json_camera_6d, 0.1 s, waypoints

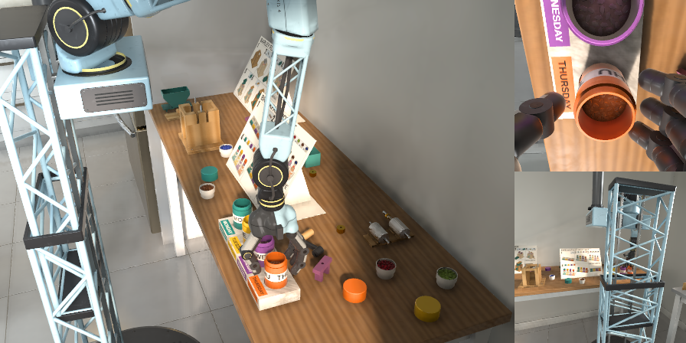R 43 228 1352, 5 86 51, 96 -17 20, 74, tips 0 -46 176, 30 44 178, 0 51 178, -30 42 178. Base. Camera 969, -3 -87 -50
{"arm": {"position": [0.043, 0.228, 1.352], "rotation": [-0.260, -0.479, 0.838, 0.965, -0.171, 0.201], "gripper": 0.074, "thumb": [0.000, -0.046, 0.176], "index": [0.030, 0.044, 0.178], "middle": [0.000, 0.051, 0.178], "ring": [-0.030, 0.042, 0.178]}, "base": [0.000, 0.000, 0.000]}

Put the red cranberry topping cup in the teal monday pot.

{"arm": {"position": [0.042, 0.228, 1.352], "rotation": [-0.261, -0.478, 0.839, 0.964, -0.182, 0.196], "gripper": 0.074, "thumb": [0.000, -0.048, 0.176], "index": [0.030, 0.046, 0.178], "middle": [0.000, 0.050, 0.178], "ring": [-0.030, 0.045, 0.178]}, "base": [0.001, 0.000, 0.001]}
